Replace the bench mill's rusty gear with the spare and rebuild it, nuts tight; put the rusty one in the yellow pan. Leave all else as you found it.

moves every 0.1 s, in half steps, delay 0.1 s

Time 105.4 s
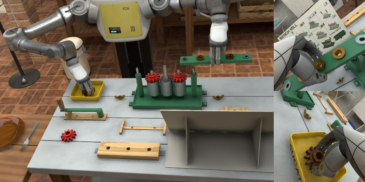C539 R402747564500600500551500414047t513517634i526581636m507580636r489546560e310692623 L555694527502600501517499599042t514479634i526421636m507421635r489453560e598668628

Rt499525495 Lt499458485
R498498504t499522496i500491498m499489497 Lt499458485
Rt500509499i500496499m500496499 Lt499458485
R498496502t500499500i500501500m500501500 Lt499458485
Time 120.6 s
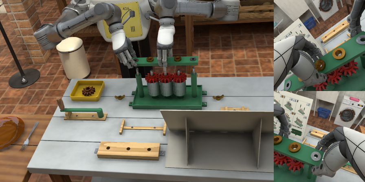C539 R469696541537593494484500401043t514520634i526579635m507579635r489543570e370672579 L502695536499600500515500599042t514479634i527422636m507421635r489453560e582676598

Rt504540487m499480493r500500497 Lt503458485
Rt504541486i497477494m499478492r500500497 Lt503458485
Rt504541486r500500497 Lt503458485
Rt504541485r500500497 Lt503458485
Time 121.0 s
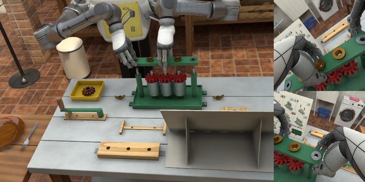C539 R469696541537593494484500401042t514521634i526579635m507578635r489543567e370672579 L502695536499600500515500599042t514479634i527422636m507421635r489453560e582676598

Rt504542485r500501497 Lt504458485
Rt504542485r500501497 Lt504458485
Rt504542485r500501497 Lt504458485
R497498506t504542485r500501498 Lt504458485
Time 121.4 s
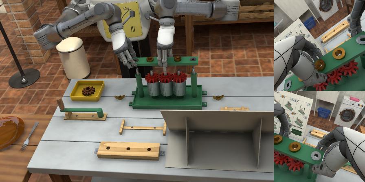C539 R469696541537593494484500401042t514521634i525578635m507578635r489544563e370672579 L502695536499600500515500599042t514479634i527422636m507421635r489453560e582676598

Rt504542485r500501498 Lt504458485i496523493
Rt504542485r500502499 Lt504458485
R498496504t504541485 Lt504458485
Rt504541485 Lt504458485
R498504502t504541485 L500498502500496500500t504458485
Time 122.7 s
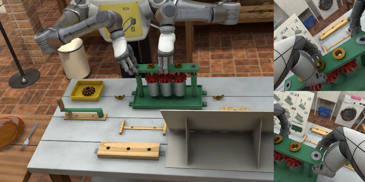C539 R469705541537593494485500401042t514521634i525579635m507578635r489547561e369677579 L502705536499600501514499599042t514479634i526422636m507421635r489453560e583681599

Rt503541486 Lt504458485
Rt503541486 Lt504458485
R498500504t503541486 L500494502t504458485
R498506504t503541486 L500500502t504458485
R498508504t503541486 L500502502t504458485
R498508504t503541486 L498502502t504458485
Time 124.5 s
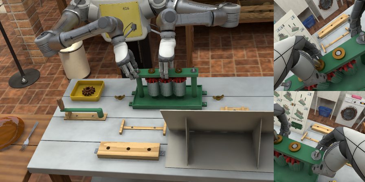C539 R469711541537593494485500401042t514521634i526579635m507579635r489547561e368681579 L502711536499600500514500599042t514479634i526422636m507421635r489453560e584684600

Rt501536489i499481495m500482494 L498502502t503464489i498519495m499518493
Rt500516497i499492499m500492498 Lt501484497i499508498m500508498
R498500502t500499500i499500500m499500500 L498500502t500501500i500499500m500500501
Ri499501500m499500500 Lm500499500
R498498502m500501500 L500498502i500499500
R498488502t500500499i500501500 L500486504t500499500i500499500m500499500
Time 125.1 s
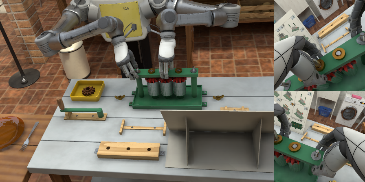C539 R469712541537593494485500401046t513518634i525581636m506580635r489547561e368681579 L502711536499600500514500599046t513482634i526420636m507420635r489453560e584684600

R498474504t500499500i500502500m500502500 L502472502t500501500i500498500m500498500
R485460505499498506500t499495500i500506500m500506500r500499502e498480502 L526464499500498500500t499505500i500494500m500494500r500501502
R469456507501496514500t499493500i500508500m500508500r500498505e494474503 L557462494500496500500t499507500i500492500m500491500r500502505
R445482510502496518500t499496500i500505500m500506500r500499506e473480509 L587470491500494500500t499505500m500493500r500501506
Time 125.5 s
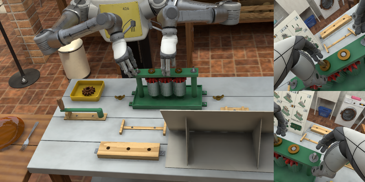C539 R466705542533594495486500401056t513514634i525586636m507586636r489546563e368677579 L508705535499600500512500599056t513486634i526415636m507414636r489454562e587680603

R426516515502494520500t500499500m500502500r500499506 L606480489500494498500t500501500i500498500m499498500r500501506
R420552514502494520500r500499505 L612488487500494498500r500501505
R430574513502494520500t500501500r500498504 L612488485500494500500t500498500r500502504
R447592511502494522500t500501500r500499503 L612504487500494500500m500501500r500501503e527468569
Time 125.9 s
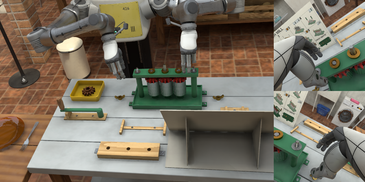C539 R450714544519598497490499401059t512513634i525588636m507588636r489544570e357678582 L531702531499600501508500600059t512487634i526412636m506412636r489456569e595675619

R459598510502494522500 L610522487498492498500e524476565
R467598509504496521500 L596550490498492498500
R471590505502496518500 L575576492500492498500
R479570504501496514500 L557594494500492498500
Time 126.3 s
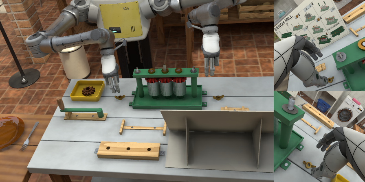C539 R443735546504600499494500400058t513513634i525588636m507588636r489543571e354685583 L552712529499600501503499600058t513486634i526412636m507412636r489456571e599671630

R485546505501498510500 L547602497498494498500
R491520505 L538604498498494500500
L534598499498494500500
L526574501
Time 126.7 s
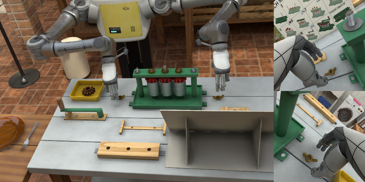C539 R440741546500600500495500400058t513514634i525588636m507588636r489543571e354687583 L561734527500600500498500600058t513486634i526412636m507412636r489456571e601676633

L516546500
L506522501500498500500
hold
hold
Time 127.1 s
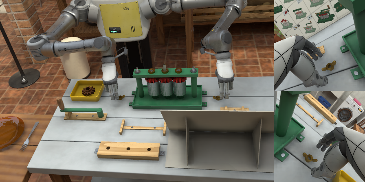C539 R440741546500600500495500400058t513514634i525588636m507588636r489543571e354687583 L564741527500600500497500600058t513486634i526412636m507412636r489456571e601679633

hold
hold
hold
R500500500 L500498500
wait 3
R508510503500494500500t500501500i500499500m500499500 L488508503t500499500i500501500m500501500
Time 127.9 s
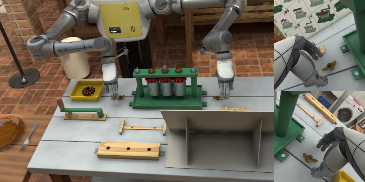C539 R441741546500600500495500400058t513514634i525588636m507588636r489543571e355687583 L564741527500600500497500600058t513486634i526412636m507412636r489456571e601679633

R518524504500490500500t501505500i500496500m500495500 L478522502t501496500i500505500m500505500
R516532504500490500500t501508501i500492500m500492500e512528497 L478532502t501492500i500508500m500508500
R508530503t502510501i501490500m500490500e508526499 L486532501t502490500i500510500m500510500
R504518502t502511500i500489500m500489500e502520500 L492518501t502489500i500511500m500511500
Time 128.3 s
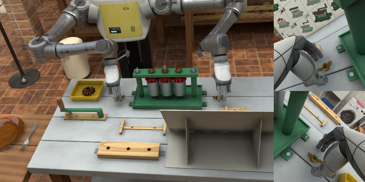C539 R444747546500600500500500400047t513519634i525582636m507582636r489543571e356692583 L560746527500600500497500600047t513481634i526418636m507418636r489456571e601684631

Rt502511500i500489500m500489500e502510500 Lt502490500i500511500m500511500
Rt502511500i500489500m500489500 L498498504498498500500t502490500i500511500m500511500
R498500502t502510500i500491500 Lt502490500i500507500
Rt501504500i500494500m500494500 Lt501492500i499507500m500506500
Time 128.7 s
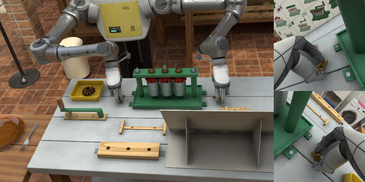C539 R444748546500600500501500400020t515532635i526569636m507568636r489543571e357693583 L560748527500600500496500600021t515469634i526432636m507432636r489456571e601684631

Ri500495500m500495500 Lt501497500m500504500
Rt500505498i500497498m500497498 Lt500498499i499504499m500503499
Rt501511497i499496498m500496498r500500497 Lt500492497i499505498m500504497r500500497
Rt502515495i499496498m500495497 Lt501487495i499506497m500505496
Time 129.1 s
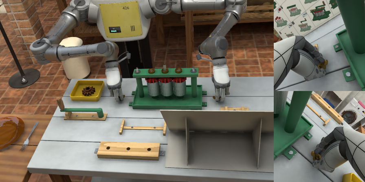C539 R444748546500600500501500400016t516533635i526564635m507565636r489543571e357693583 L560748527500600500496500600016t516467635i525435636m507435636r489456571e601684631

Rt501514496r500500497 Lt501487496m500505498r500500497
R498496502t501513496i499494498m500494497r500500497 L498496502t501487496i499507498m500506498r500500497
R500486502t501512497i499493498m499493497r500500497 L498486502t501488497r500500497
R502472502t501512497r500500497 L496470504500502498500t501488497r500500497
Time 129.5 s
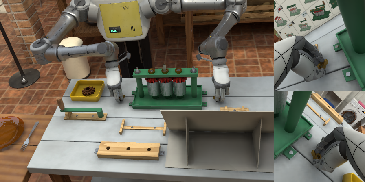C539 R444748546500600500500500400014t516535634i526565635m507566635r489544567e357692583 L560748527500600500496500600014t516465634i526435636m507435635r489456567e601684631

R506448501500502500500t501512496r500501497 L489446505500504498500t501487497r500499497
R512426501500504500500t501512496i499494498r500501497 L483424504500506500500t501487497r500499497
R516408500500504500500t501512496r500501497 L481406504500508500500t501487496r500499497
R518400498500504500500t501512496r500501497 L479398504500510500500t501487496r500499497
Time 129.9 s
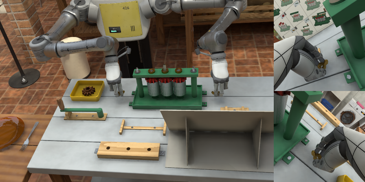C539 R446736546500600500499500400014t516535634i526565635m506565635r489544563e360684581 L558736527500600500500500600014t516465634i526435636m507435635r489455563e601677631

R520396498500504500500t501512496 L479394504500508500500t501487496
R520396498500506500500t501512496r500501499 L477396506500508500500t501487496r500499499
R524398498500506500500t500512497r500501499e539444496 L473396507500510500500t501487496r500499499
R530402497498506500500t500512497e547450495 L467400507500510500500t501487496e490486481
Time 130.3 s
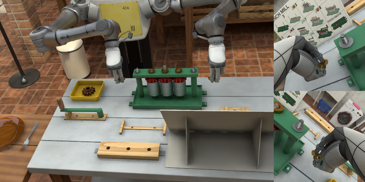C539 R451715545500600500495500400014t516535634i526564635m506565635r489546561e366670580 L553715528500600500506500600014t516465634i526435636m507435635r489454561e599671631

R545414493498506500500t500512497 L451412509500510500500t501487496
R561426490500506500500t500512496 L436426512502510500500t500488496
R571456489t500512496 L426454513502508500500t500488496
R573482491500504500500t500512496 L426480513500508500500t500487496
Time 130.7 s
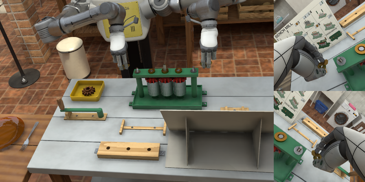C539 R462698543500600501491501400014t516535634i526564635m506565635r489546560e380661579 L543698530501600500513500599014t516465634i526435636m507435635r489454560e597670623

R551504493498504500500t500512496 L445502510t500487497
R526512499t500512496 L469512507500504502500t500487497
R508508501t500512497 L485508505t500487496
R500502502t500512497 Lt500487496
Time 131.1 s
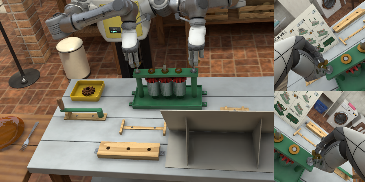C539 R471699541499600500489500401014t516535634i526564635m506565635r489546560e388661578 L533699531500600500517500599014t516465634i526435636m507435635r489454560e595672620

Rt500512497 Lt500487496
Rt500512496 Lt500487496
Rt500512496 Lt500487496
Rt500512496 Lt500487496
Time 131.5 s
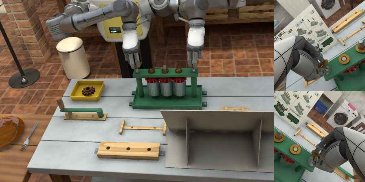C539 R471699541499600500489500401014t516535634i526564635m506565635r489546560e388661578 L533699531500600500517500599014t516465634i526435636m507435635r489454560e595672620

Rt500512496 L498498502500502500500t500487496
R498500504498496498500t500512497 L500500502500504502500t500487496
R498506504498494498500t500512497 L500506502498506502500t500487496
R498510504500496498500t500512497 L500510502498504502500t500487496
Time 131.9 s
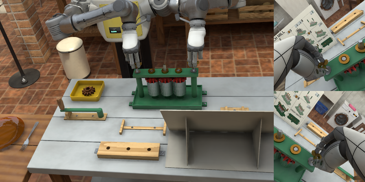C539 R471700541500600499491499400014t516535634i526564635m506565635r489546560e387662578 L533700531499600500520501598014t516465634i526435636m507435635r489454560e596673621

R498514504500498498500t500512496 L500514502t500487496
R500516504t500512496 L500516502t500487496
R498516502t500512496m501493497 L498516504t500487496m499506498
R498516502t499512496 L498516502t500487496
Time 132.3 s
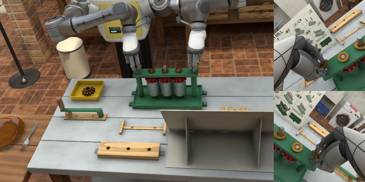C539 R471703541501600499492499400014t516535634i526564635m506565635r489546560e386664578 L533703531498600499520501598014t516465634i526435636m507435635r489454560e596673622

R498512502t499512496 L498510502t500487496
Rt499512496 Lt500488496m500505498
Rt500512497 Lt500487496
Rt500512497 Lt500487496
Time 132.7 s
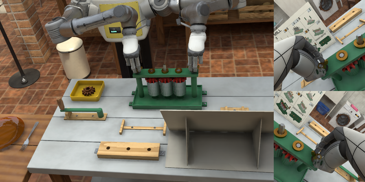C539 R471705541501600499492499400015t516534634i526564635m507566635r489546560e386665578 L533705531498600499520501598015t516466634i526435636m506435635r489454560e597674622

Rt500512497 Lt500490497i499505498m500502499
Rt500506498i499497499m500497499 Lt500495499i500502499m500501500
Rt500500499i500500501m500499500 Lt500499500i500500501m500501500
R498494500500502500500t500499500i500501500m500501500 L496494500t500501500i500499500m500499500
R498494498500506502500 L494494497500498498500
R497494494500510502500t500499500i500501499m500501499 L493492493500494498500t500500499i500499499
R497494492500512500500i500502500m500502500 L491492491500494498500t500499499i500498500m500498500
R503494490500510500500t500498499i500506500m500506500r500500501 L497492492500496498500t500502499i500495500m500495500r500500501
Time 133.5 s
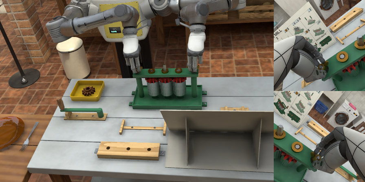C539 R471704540500600500487500401020t515530635i526565635m507567635r489546560e388664578 L532704530499600499518501598021t515471635i526434635m506435635r489454560e595675619

R513494491t499495499i500510500m500509500r500498505e526502499 L511494491t500503499i500491500m500491500r500502505
R522496486t499492499i500512500m500511500r500499506e534506497 L524496484t499506499i500489500m500488500r500503507
R527498475500500500500t498489499i500511500m499510500r500499506 L527500475t498510499i500488500m500488500r500503507
R518498464t499494500r500499506 L516500463t499508500r500501506
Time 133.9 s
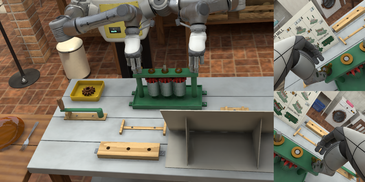C539 R475704536500600500484500401042t514521634i526578635m507579635r489545566e394664578 L536704526500600500517500599041t514479634i526422636m507422635r489457566e595675618

R497498453t500499500r500499505 L499498454t500502500i500496500r500500504
R474500455m500501500 L474496457
R453500469t501507500 L453498469t501494500r500500502
R444500494t501508500 L444498494t501493500
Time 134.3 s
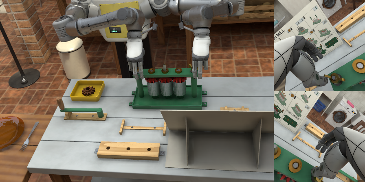C539 R472704528500600500484500401049t513517634i526582635m507582635r489544571e392664577 L533704517500600500517500599051t513485634i526418636m507418635r489457571e590680609

R443498522 L445496523t501493500
R461496546t500503500 L461496546500500500500
R486496559t500500501e484506500 L486496559
R516498556t499497501 L516498556e525480547
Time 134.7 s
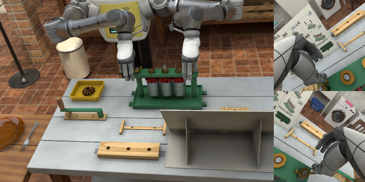C539 R464704533500600500484500401040t514525633i526582635m507582635r489544571e383664578 L525704522500600500517500599042t514476634i526418636m507418635r489457572e591679609

R540500540t499495501 L540500540t499504501e527476553
R553500517t499494500 L553500517t499505501e520478544
R553500489t499494500 L553500491t499507501
R540500466t499495500 L542500466t499507500
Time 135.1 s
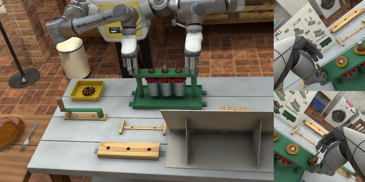C539 R472704539500600500484500401045t514521634i526582635m507582635r489544571e392664578 L533704529500600500517500599043t514478634i526418636m507418635r489457572e595674619

R517500449 L519500448
R489500449t500501500 L489500447
R464498458t501504500 L462498458
R446498478t501506500 L448496481t501496500
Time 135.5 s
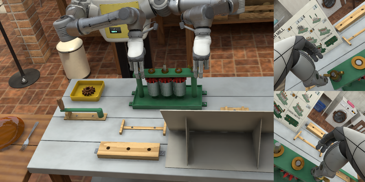C539 R475704529500600501484500401052t513514634i526582635m507582635r489544571e393664577 L535704519499600501517499599052t513486634i526418636m507418635r489457572e591679610

R441498506t501507499 L443496506t501494500
R450498533t501506499 L452496533t501493500
R470496553 L468496553t501494500
R498498558e492506499 L496498558
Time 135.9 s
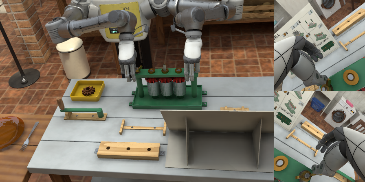C539 R465704531500600500484500401042t514524633i526582635m507582635r489544571e383664578 L526704521500600500517500599045t514479634i526418636m507418635r489457572e590679608

R525498551t499497501 L525500551t500501500
R545500531t499495501 L545500531t499504500
R556500508t499494501 L556500508t499506500
R550500481t499494500 L550498481t499507500
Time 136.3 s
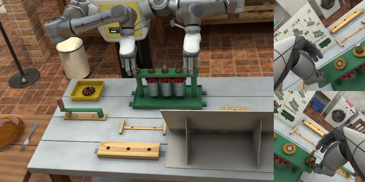C539 R470704539500600500484500401043t514522634i526582635m507582635r489544571e390664578 L531704529500600500517500599041t514476634i526418636m507418635r489457572e595675618

R533498457t499497500 L534498457t499505500
R505500446 L507500446t500502500
R477500449 L477498449
R455500467t501505500 L455496465t500497500
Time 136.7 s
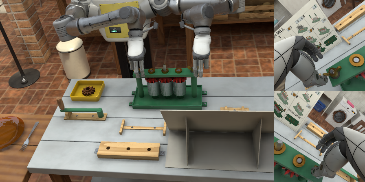C539 R476704531500600500484500401051t513514634i526582635m507582635r489544571e394664578 L536704520499600501517499599051t513485634i526418636m507418635r489457572e592678612

R443498490t501506500 L443496490t501495500
R444498516t501507500e450512499 L446496519t501494500
R456498542 L458498542t501494500
R480498556t500501500 L480498556
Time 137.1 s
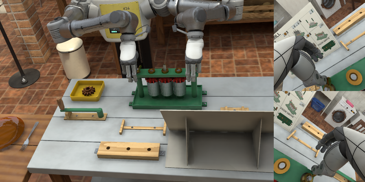C539 R465705531500600500484500401042t514523634i526582635m507582635r489544571e384665578 L526704520500600500517500599045t514479634i526418636m507418635r489457572e590680607

R510498559 L508498557
R536498544t499496500 L536498544
R552498523t499495500 L552500523t499504501
R553498495t499494500 L555500496t499505501
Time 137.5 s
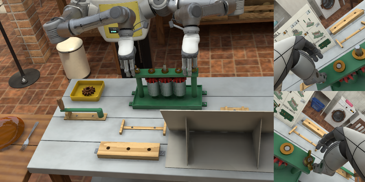C539 R469704539500600500484500401042t514524634i526582635m507582635r489544571e388664578 L529704529500600500517500599042t514476634i526418636m507418635r489457572e595676617

R543498468 L545498468t499506501
R521500452t500498500 L523498452
R494502445t500501500 L494500445t500501500
R468500457t501503500 L468500455
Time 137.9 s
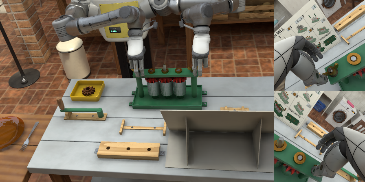C539 R476705532499600500484500401051t513515634i526582635m507582635r489544571e395664578 L537704522499600501517500599050t513484635i526418636m507418635r489457572e593678613

R448498475t501505500e460514498 L448498475t501496499
R441498502t501507500 L443496502t501495499e479504468
R447498527t501506500 L449496529t501494499e493500489
R467496549 L467494549t501496499e509496513
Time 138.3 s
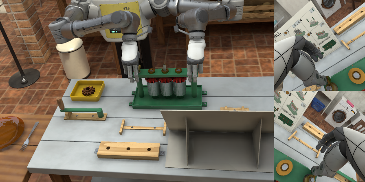C539 R467705528500600500484500401045t514521634i526582635m507582635r489544571e385666578 L528705518500600501517499599048t513482634i526418636m507418635r489457572e589680607

R494496560 L492496559t500498500e521490534
R521500554 L521500554e525486547
R545500537t499496500 L545500537t499503501e525482551
R553500511t499495500 L553500509t499505501e518482540
